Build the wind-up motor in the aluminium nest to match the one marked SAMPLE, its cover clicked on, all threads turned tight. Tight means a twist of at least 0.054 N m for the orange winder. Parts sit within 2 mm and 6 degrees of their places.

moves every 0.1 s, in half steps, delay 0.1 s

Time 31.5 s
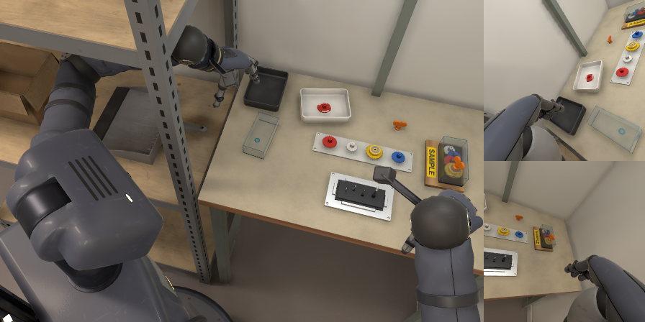C559 R579690328500600500575500566096t515488623i521606624m504606625r487607622l472604602e565682242 L493708422500600500425500434096t515512623i521394624m504394625r487393622l472396602e405695428

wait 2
Ri501500500r500489501l500498501
Ri502500500m501500500r500458494l502476507
Ri502500500m502500500r502437467l506446496
Rm502500500r503450448l507439468
Rl505462455
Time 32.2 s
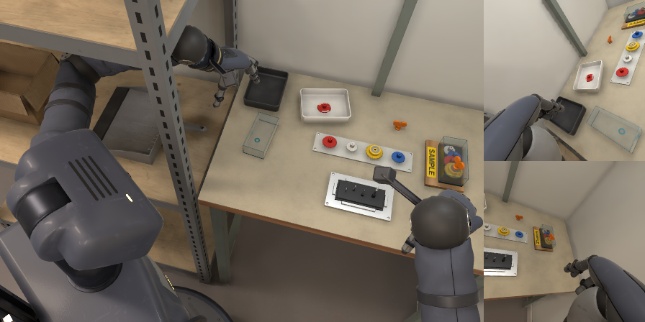C559 R579690328500600500575500566096t515488623i523605624m505606625r488550602l476562605e565682242 L493708422500600500425500434096t515512623i521394624m504394625r488393622l472396602e405695428

Rl501489465
Rl500500486
Rt500501500i500498501m500499500r500501495l500501494
Rt500509501i500488501m500491500 L493508504500498500500
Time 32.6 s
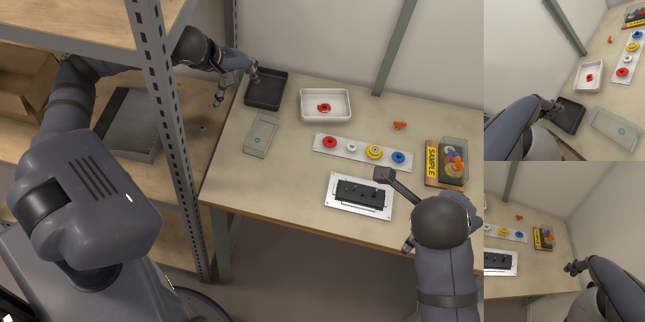C559 R579690328500600500575500566096t515488623i523605624m506606625r490540570l478538563e565682242 L493708422500600500425500434096t515512623i521394624m504394625r488393622l472396602e405695428

Rt500511501i500486501m500488500 L485518510500494500500
Rt500514501i501489500m500488500r500500499 L469534517500490500500
Rt500512500i501490500m500488500 L455552526500484500500
Rt500513500i500489500m500488500 L451556531500482500500
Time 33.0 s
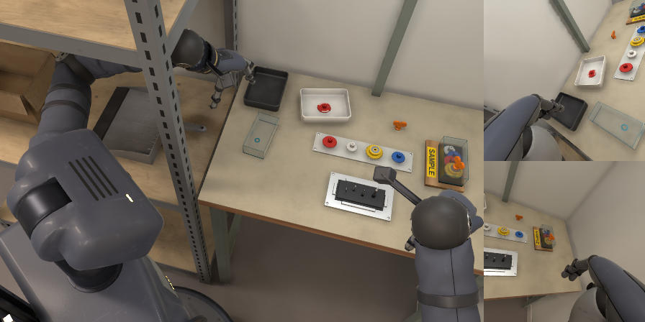C559 R579690328500600500575500566075t515502624i524591626m506593625r490540566l478539560e565682242 L489713425500600500428500430096t515512623i521394624m504394625r488393622l472396602e397697427

Rt500513500i500489500m500488500 L457550528500486500500
Rt500512500i500489500m500488500 L466538520500490500500
Rt500510500i500488500m500488500 L479526513500492500500
Rt500509500i500487500m500488500 L487514507500494500500
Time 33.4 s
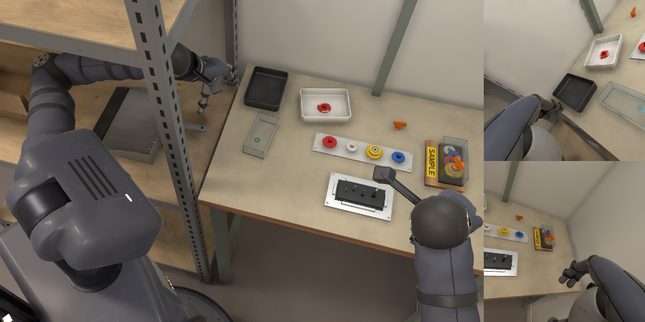C559 R579690328500600500575500566045t515517624i524576626m506578625r490540566l478539560e565682242 L480723430500600500436500423096t515512623i521394624m504394625r487393622l472396602e387698425

Rt500509500i500489500m500488500
Rt500510500m500495500
Rt500503500m500495500
Rt500504500
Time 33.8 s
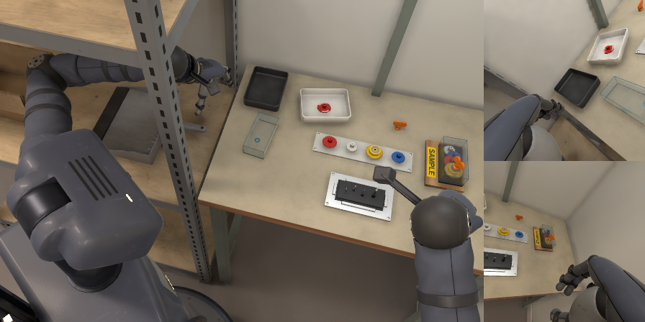C559 R579690328500600500575500566022t515528625i524564626m506566626r490540566l478539560e565682242 L479724431500600500437500422096t515512623i521394624m504394625r488393622l472396602e386698424

Rt500503499i500497499m500497499l500500499 L500500500
Rt500503500i500499500m500499500 B500500505
B501500517
Ri500501500l501500500 B503500534
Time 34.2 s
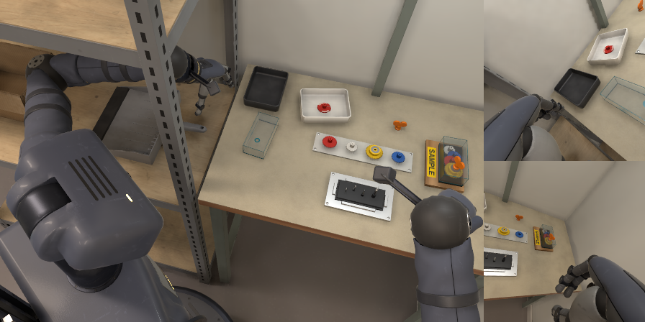C559 R579690329500600500575500566017t515531624i524562625m506563625r490540566l478539559e566682244 L478724431500600500438500422096t515512623i521394624m504394625r488393622l472396602e384698424

R499500504 L497502503 B505500549
R497500506 B505500560
B506500566
R497498500 L497498500 B506500568
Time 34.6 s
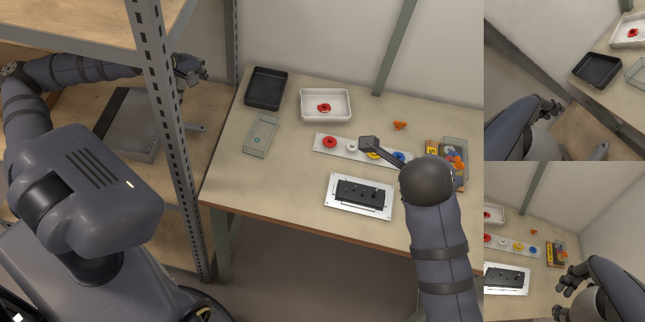C559 R573690353500600500564500577017t515531625i524562625m506563626r490540566l479539559e574682269 L457725438500600500451500413096t515512623i521394624m504394625r487393622l472396602e364698415

B506500566
B505500560
L501500499 B504500549
B503500534
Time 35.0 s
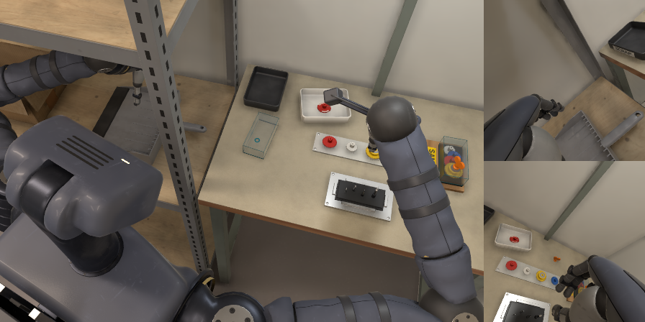C559 R562690377500600500550500587017t515531625i524562625m506563626r490540566l479539559e577682291 L433724441500600500466500406096t515512623i521394624m504394625r487393622l472396602e348698404

R503500497 L503498497 B502500517
R504500496
R504500496 L504498499
hold
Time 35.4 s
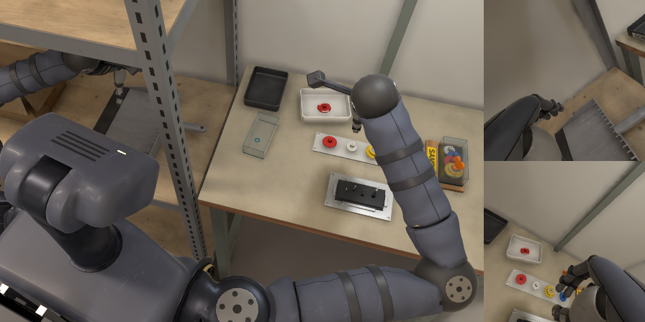C559 R557690386500600500544500590017t515531625i524562625m506563626r490540566l479539559e577682301 L424724441500600500473500404096t515512623i521394624m504394625r487393622l472396602e342698399

hold
hold
hold
R501502501
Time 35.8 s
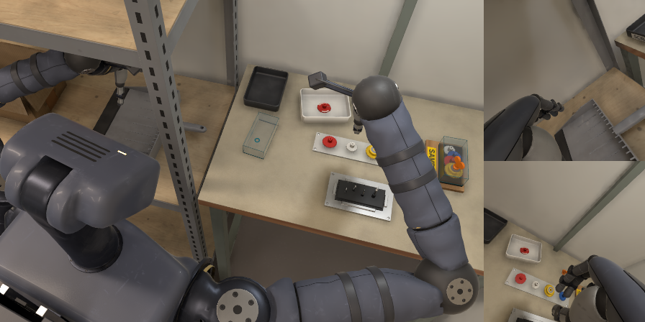C559 R557690385500600500544500590017t515531625i524562625m506563626r490540566l479539559e577682300 L425724441500600500472500404096t515512623i521394624m504394625r488393622l472396602e342698399

R504514507500496500500
R506532517500492500500
R513556529500486500500
R518574539500482500500
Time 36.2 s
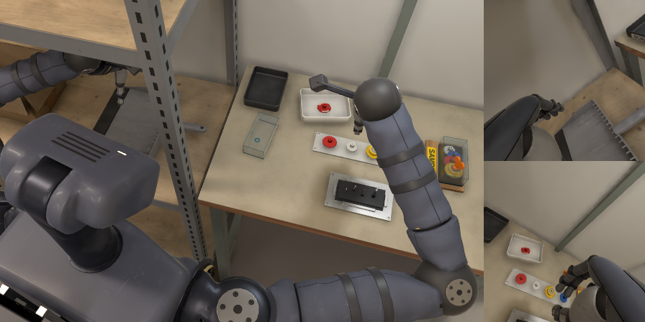C559 R558695388500600500540500592017t515531625i524562625m506563626r490540566l479539559e578685300 L425724441500600500472500404096t515512623i521394624m504394625r488393622l472396602e342698399

R519584544500480500500
R519586546500478500500
R518586545503478500500
R519586544503478500500
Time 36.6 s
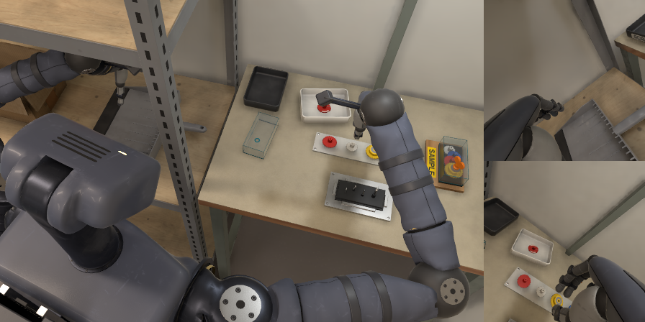C559 R562713397500600499525501597017t515531625i524562625m506563626r490540566l479539559e577693301 L425724441500600500472500404096t515512623i521394624m504394625r487393622l472396602e342698399

R519588541501480499500e495528511
R515588537500484500500
R510578527501488501500
R506568514503492500500
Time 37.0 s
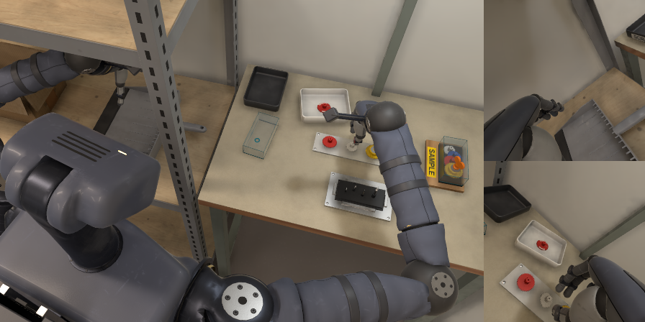C559 R566729405500600499513501599017t515531625i524562625m506563626r490540566l479539559e576698304 L425724441500600500472500404096t515512623i521394624m504394625r487393622l472396602e342698399

R503548506
R501532501
R499514501500500500500
hold
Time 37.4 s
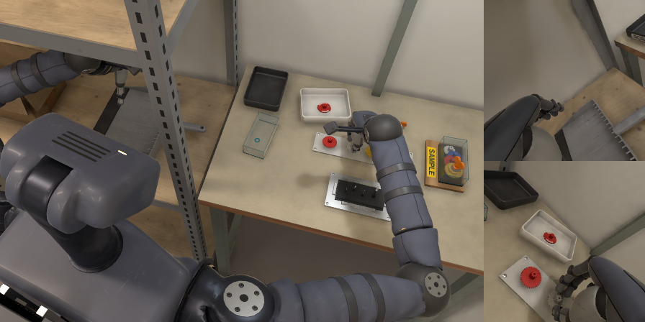C559 R567741407500600500509500600017t515531625i524562625m506563626r490540566l479539559e575702304 L425724441500600500472500404096t515512623i521394624m504394625r488393622l472396602e342698399

hold
hold
Rt500506500i500495500m500495500
R500500500
Rt500506500i500495500m500494500
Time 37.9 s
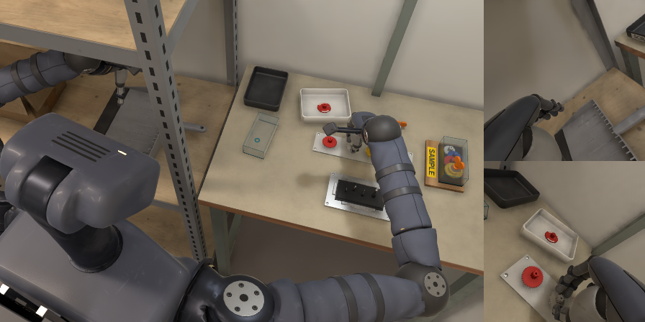C559 R567741407500600500509500600012t515534625i524560625m506560626r490540566l479539559e575703304 L425724441500600500472500404096t515512623i521394624m504394625r487393622l472396602e342698399

Rt500505500i500495500m500494500
Rt500505500i500495500m500494500
Rt500505500i500494500m500494500
Rt500503499i499498499m500499499
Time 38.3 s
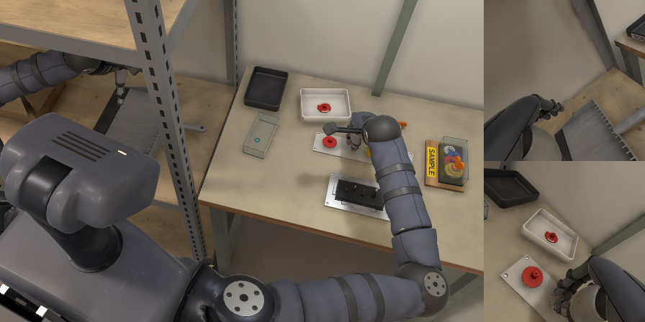C559 R567741407500600500509500600000t515538625i524554626m506553626r490540566l479539559e575703304 L425724441500600500472500404096t515512623i521394624m504394625r488393622l472396602e342698399

Rt500504498r500500498l500501499
R500498500r500500497l500501498
R500492500
R497480497r500500498l500500498
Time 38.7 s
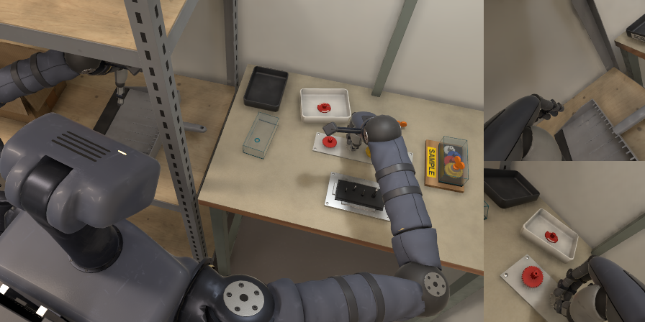C559 R567741407500600500509500600000t515539624i524555625m506554625r490540564l479540558e575703304 L425724441500600500472500404096t515512623i521394624m504394625r487393622l472396602e342698399

R497466492
R494462469
R486466437
R480478411
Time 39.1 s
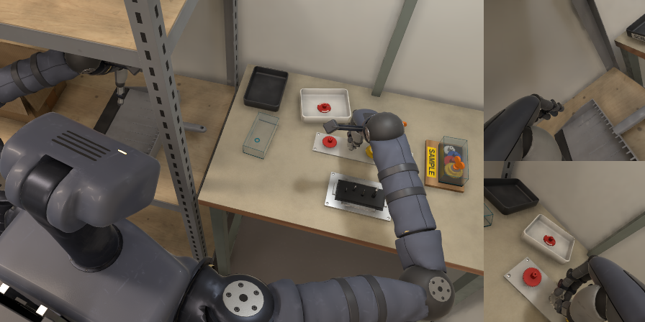C559 R565734402500600500509500600000t515539624i524555625m506554625r490540563l479540556e576700302 L425724442500600500472500404096t515512623i521394624m504394625r487393622l472396602e342698399

R477490400
R479500404
R479506415
R483510437
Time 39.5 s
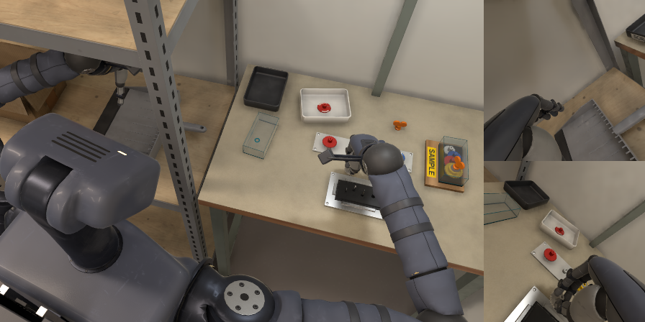C559 R561733382500600501509499600000t515539624i524555625m506554625r490540563l479540556e578697283 L425724441500600500472500404096t515512623i521394624m504394625r487393622l472396602e342698399

R489512459
R495512479
hold
hold
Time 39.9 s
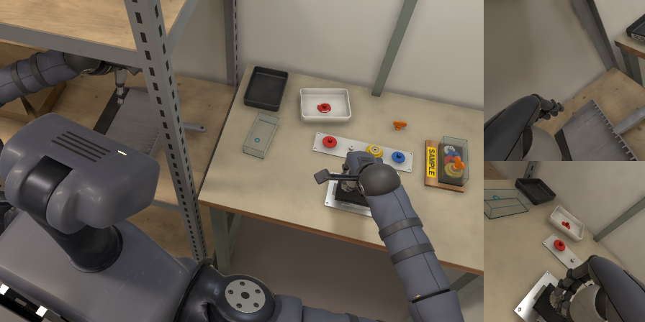C559 R559735374500600500509500600000t515539624i524555625m506554625r490540563l479540556e577694272 L425724441500600500472500404096t515512623i521394624m504394625r488393622l472396602e342698399

hold
R499500499
hold
R500504497
R501506499
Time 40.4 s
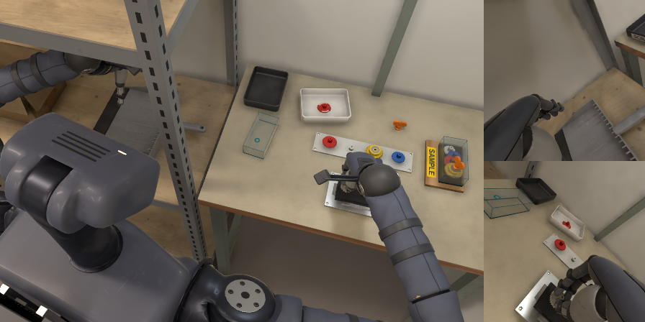C559 R558735374500600500509500600000t515539624i524555625m506554625r490540563l479540556e577694272 L425724441500600500472500404096t515512623i521394624m504394625r488393622l472396602e342698399

R500508500
R500510500
R500510500
R500508500t501502499r500501499
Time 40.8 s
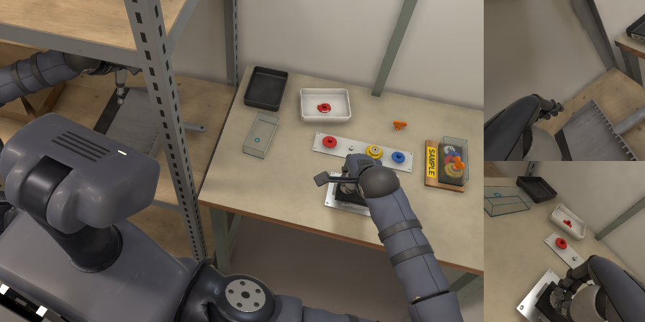C559 R558737374500600500509500600000t515539624i524555625m506554625r490540563l479540556e576694272 L425724441500600500472500404096t515512623i521394624m504394625r487393622l472396602e342698399

R500508500
R500510500
R500510500
R500510500
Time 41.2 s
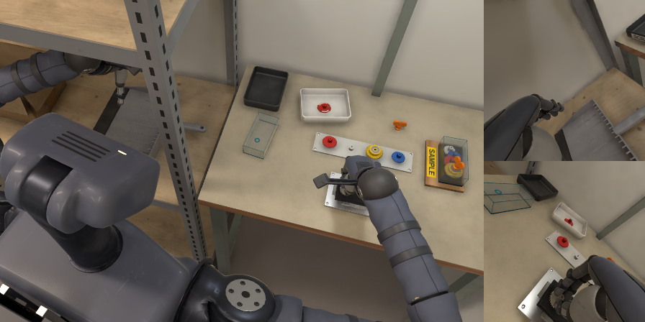C559 R559739374500600500509500600001t515539624i524555625m506554625r490541562l479540556e576695272 L425724441500600500472500404096t515512623i521394624m504394625r488393622l472396602e342698399

hold
hold
hold
Rt500501500i500499500
Rt500501500i500499500
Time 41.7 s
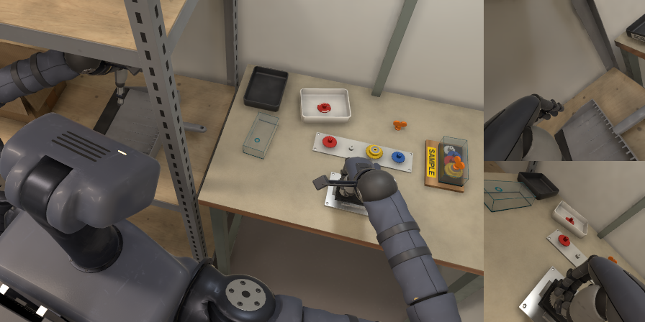C559 R559740374500600500509500600001t515539624i524555625m506554625r490541562l479540556e576695272 L425724441500600500472500404096t515512623i521394624m504394625r487393622l472396602e342698399

R500498500t500498500i500502500m500502500
R500496500t500497500i500503500m500503500
R500482500t500496500i500504500m500505500
R504468501t500494500i500506500m500507500r500500501l500500501
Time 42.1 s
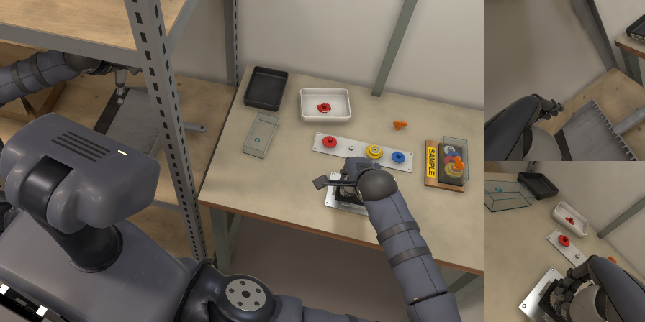C559 R559740374500600500509500600004t515537624i524557626m506555625r490541562l479540556e576695272 L425724441500600500472500404096t515512623i521394624m504394625r487393622l472396602e342698399

R520462514500504500500m500506500r500500502l500500502
R541466529500506500500r500499503e505498527
R562478546500508500500r500500502l500500502e506498539
R577490555500510500500t500499500r500500502
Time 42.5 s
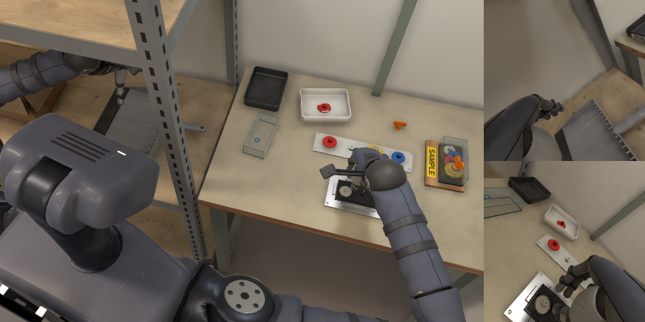C559 R565732378500600500512500599016t515532624i524563626m506563625r490541564l478540558e577694277 L425724441500600500472500404096t515512623i521394624m504394625r488393622l472396602e342698399

R584496559500512500500r500500501
R584500559501512499500
R582506559501512499500
R577514555501512499500
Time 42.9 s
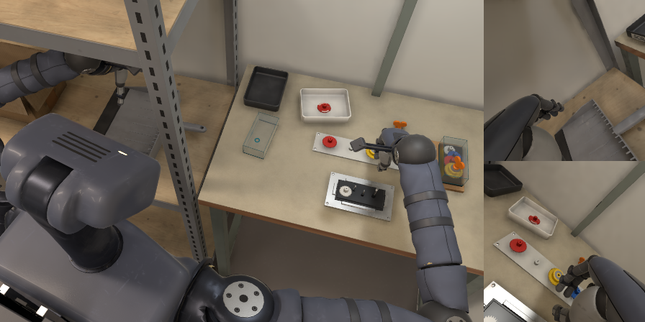C559 R583731391499600500520500598017t515531624i524563626m506563625r490541566l478540559e578697290 L425724441500600500472500404096t515512623i521394624m504394625r488393622l472396602e342698399

R562530543500510497500
R541542529500506497500
R520542514
R506532503
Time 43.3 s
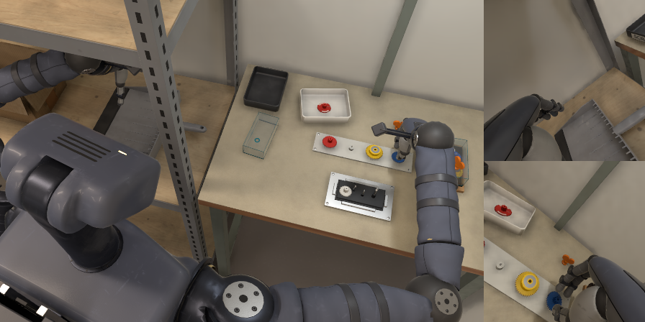C559 R594738399500600499526501597017t515531624i524563626m506563625r490541566l478540559e577700298 L425724441500600500472500404096t515512623i521394624m504394625r487393622l472396602e342698399

R501516499
hold
hold
hold
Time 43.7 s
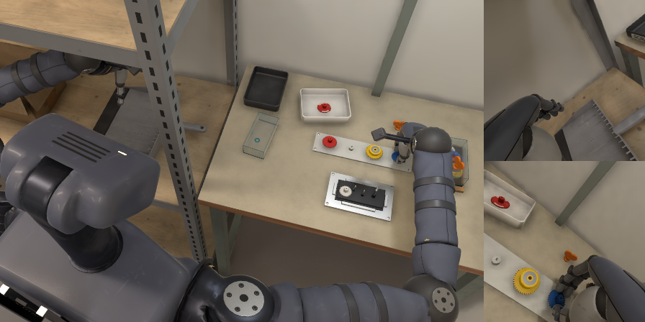C559 R595741399500600500526500597017t515531624i524563626m506563625r490541566l478540559e577701297 L425724441500600500472500404096t515512623i521394624m504394625r487393622l472396602e342698399

Rt500504500i500494500m500495500
R499502501
Rt500504500i500494500m500495500
Rt500504500i500494499m500495500
Ri500494500m500495500
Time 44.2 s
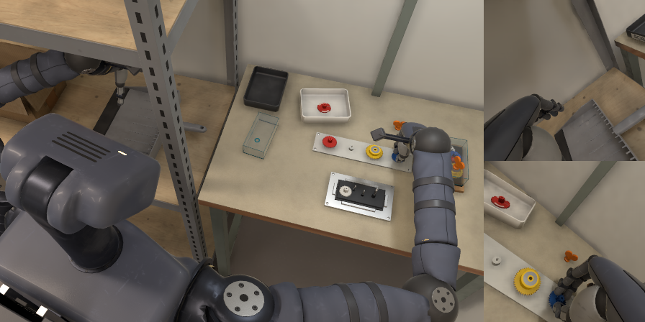C559 R595742400500600500526500597006t515535624i524556626m506557625r490541566l478540559e576701298 L425724441500600500472500404096t515512623i521394624m504394625r487393622l472396602e342698399

Rt500499500i500495500m500495500
Rt500501500i499499500m500499500
Rt500505499i499498499m500498499r500500499l501500499
R500496500r500500497l501500498
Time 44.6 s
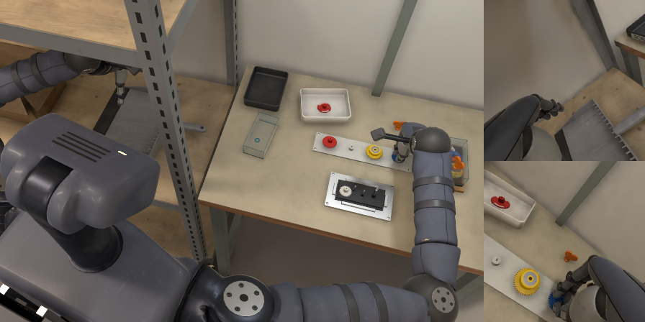C559 R595742400500600500526500597002t515536624i524553626m506553625r490541565l479540559e576701298 L425724441500600500472500404096t515512623i521394624m504394625r488393622l472396602e342698399

R499492499
R497482497t501504499r499500497l500500498
R496468496
R481458485l500500499
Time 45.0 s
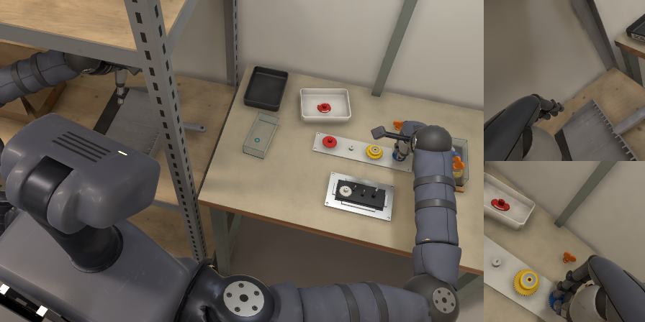C559 R594738399500600500526500597001t515537624i524552626m506553625r490541562l479540556e577700297 L425724441500600500472500404096t515512623i521394624m504394625r488393622l472396602e342698399

R460460470
R441472454
R430486443
R425496442e502484438
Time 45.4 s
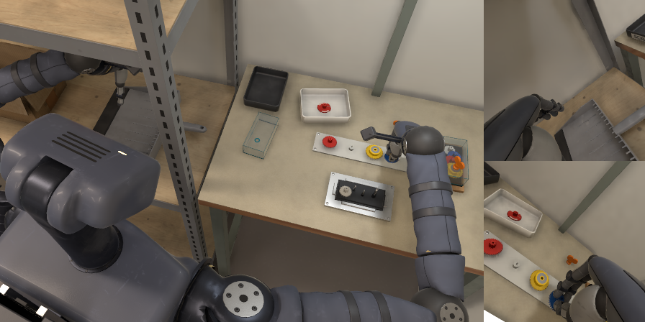C559 R583731390501600500526500596001t515537624i524553626m506553625r490540562l479540556e578697287 L425724441500600500472500404096t515512623i521394624m504394625r488393622l472396602e342698399

R424500440e500480442
R428502445
R440506453
R456510465
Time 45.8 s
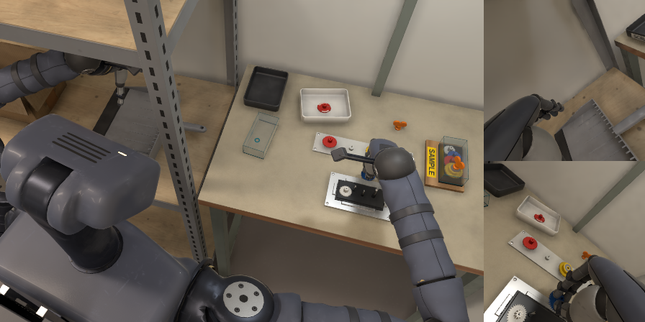C559 R568732379501600500526499596001t515537624i524553626m506553625r490540562l479540556e577694276 L425724441500600500472500404096t515512623i521394624m504394625r487393622l472396602e342698399

R471514478
R486510489
hold
R500502500
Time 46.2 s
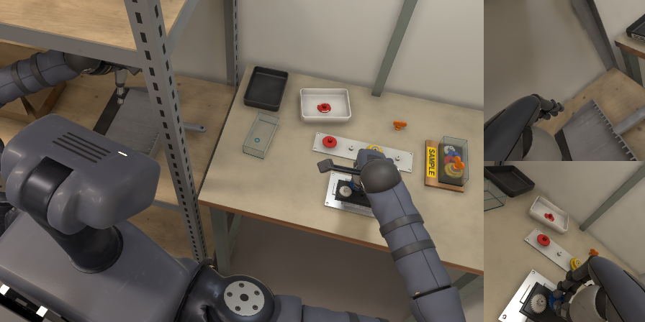C559 R564734375501600500526500597001t515537624i524553626m506553625r490540562l479540556e577693274 L425724441500600500472500404096t515512623i521394624m504394625r487393622l472396602e342698399

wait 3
R497502500
R497504500
R499506501
R500508500
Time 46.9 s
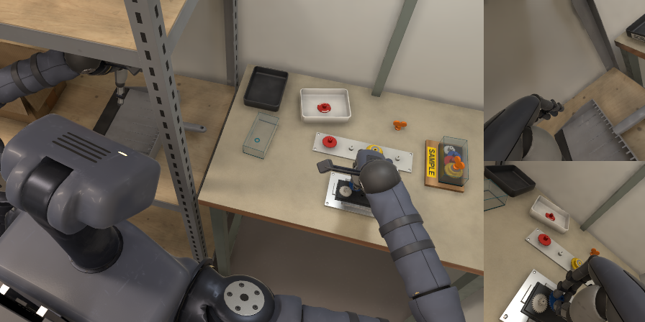C559 R563734376500600500526500597001t515537624i524553626m506553625r490540562l479540556e577694274 L425724441500600500472500404096t515512623i521394624m504394625r488393622l472396602e342698399

R500510500
R500510500
R500510500
R500508500
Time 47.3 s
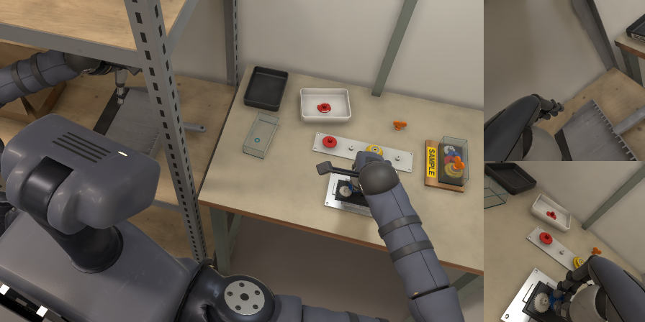C559 R563736376500600500526500597001t515537624i524553626m506553625r490540562l479540556e577694274 L425724441500600500472500404096t515512623i521394624m504394625r487393622l472396602e342698399

R500508500
R500510500
R500510500
R500506500
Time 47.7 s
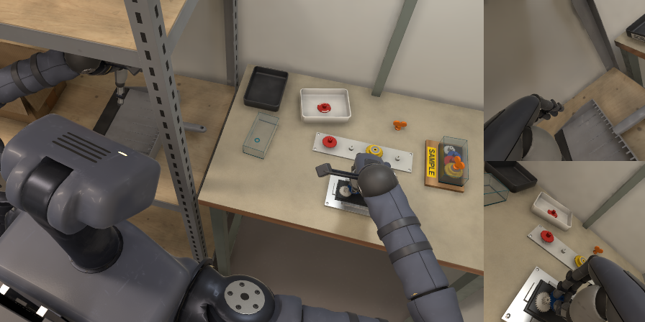C559 R563739376500600500526500597001t515537624i524553626m506553625r490540562l479540556e577695274 L425724441500600500472500404096t515512623i521394624m504394625r488393622l472396602e342698399

hold
hold
Rt500504499l500500499
Rt500501499i500501499m500501499r500500501l501500500
R500498500t500497500i500507500m500506500r500500502l500500502
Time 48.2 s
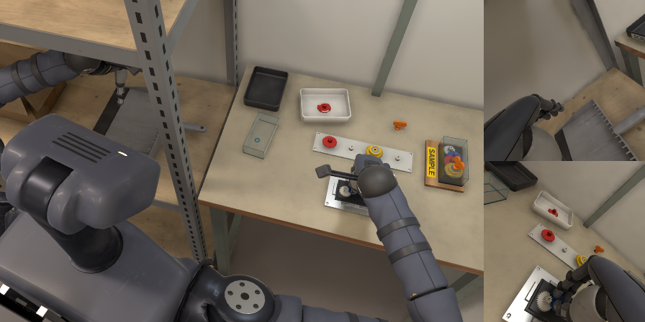C559 R563739376500600500526500597001t515537624i524553626m506553625r490540562l478540556e577695274 L425724441500600500472500404096t515512623i521394624m504394625r488393622l472396602e342698399

R500496500t500494500i500510500m500509500r500501503l500500502
R500482500t500494500i500509500m500508500r500500502l500500502
R497468506500502500500t500496500r500500502l500500502
R489464528500506500500i500501500
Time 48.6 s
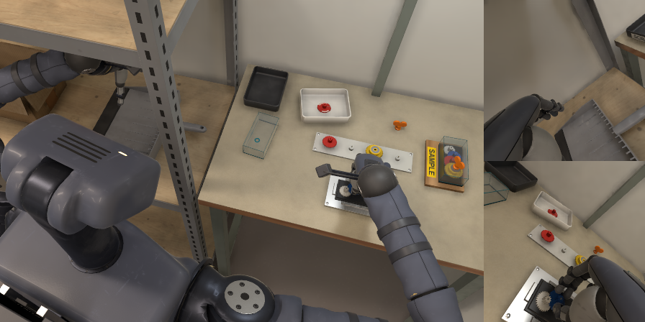C559 R564737376500600500526500596015t515532624i524562625m506562625r490541564l478540558e577694275 L425724441500600500472500404096t515512623i521394624m504394625r488393622l472396602e342698399

R481470557500510500500
R476482582500514500500r500500501l501499501
R472494598500516500500
R468502602500518500500l501500500
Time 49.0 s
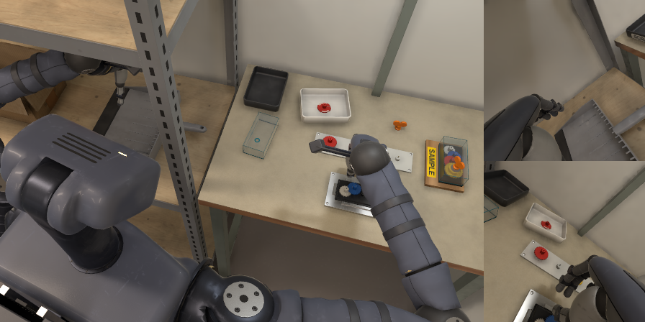C559 R559731390500600500534500594017t515531624i524563625m506563625r490540566l478539560e577699295 L425724441500600500473500404096t515512623i521394624m504394625r488393622l472396602e342698399

R468510600500518500500
R474528581501514499500e476514585
R483542555501508499500
R493544527501504499500
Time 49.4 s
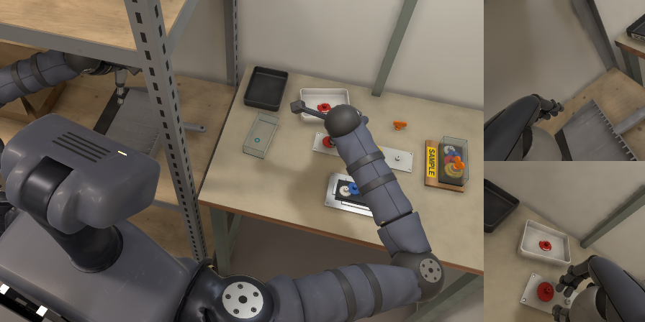C559 R553735409500600500545500589017t515531624i524563625m506563625r490540566l479539560e572702314 L425724442500600500472500404096t515512623i521394624m504394625r487393622l472396602e342698399

R499536507
R500518500
hold
hold
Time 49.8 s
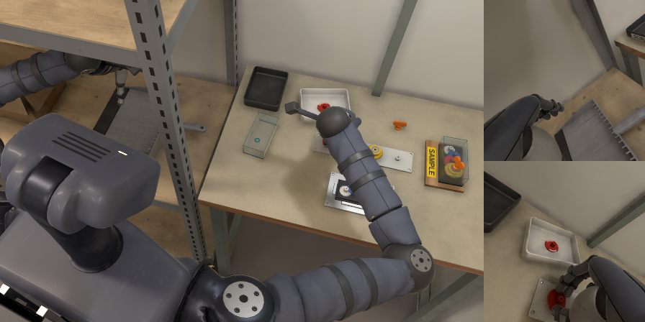C559 R553741411500600500546500589017t515531624i524563625m506563625r490540566l479539560e572705314 L425724441500600500472500404096t515512623i521394624m504394625r487393622l472396602e342698399

hold
Rt500504500i500495500m500496500
hold
Rt500504500i500495500m500496500
Rt500504500i500495500m500496500
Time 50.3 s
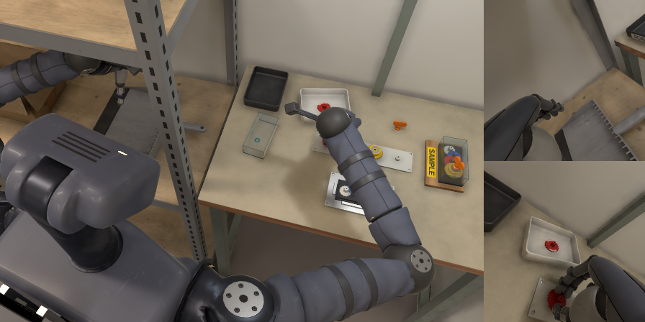C559 R553741411500600500546500589011t515533624i524559625m506560625r490540566l479539560e572705314 L425724441500600500472500404096t515512623i521394624m504394625r488393622l472396602e342698399

Rt500504500i500495500m500496500
Rt500504500i500494500m500496500
Rt500504500m500496500
Rt500499500m500496500
